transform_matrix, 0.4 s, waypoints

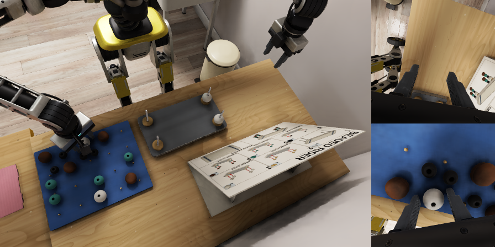R 362 -311 19, 0 0 -100, 49 -87 0, 49. L 377 370 175, 0 0 -100, 100 4 0, 53. Base. Camera 682 -173 740, -32 26 -91, 42 90 11
right matrix: 0.871 0.492 -0.001 0.362 0.492 -0.871 0.001 -0.311 0.000 -0.002 -1.000 0.019; gripper: 0.049
left matrix: -0.042 0.999 -0.001 0.377 0.999 0.042 0.000 0.370 0.000 -0.001 -1.000 0.175; gripper: 0.053
base: 0.000 0.000 0.000

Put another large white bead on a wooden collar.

right matrix: 0.869 0.494 0.000 0.362 0.494 -0.869 0.002 -0.312 0.001 -0.002 -1.000 0.019; gripper: 0.030
left matrix: -0.042 0.999 -0.001 0.377 0.999 0.042 0.000 0.371 0.000 -0.001 -1.000 0.176
